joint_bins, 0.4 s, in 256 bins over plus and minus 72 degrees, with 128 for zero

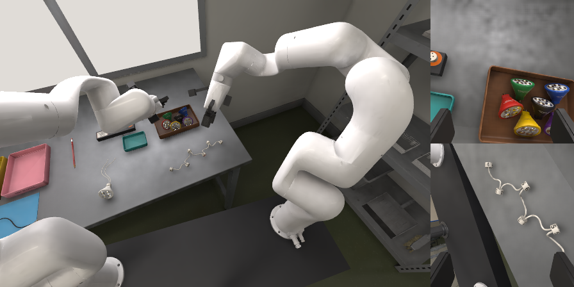R joints -51 24 69 112 14 77 -45, 449 -128 153, -45 47 -76, 70 -34 -63, 89. L joints -19 5 48 127 -67 25 105, 571 81 154, 67 1 -74, 26 -94 22, 89. Camera -32 -20 696, 56 -16 -81, -27 -96 0

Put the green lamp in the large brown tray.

done
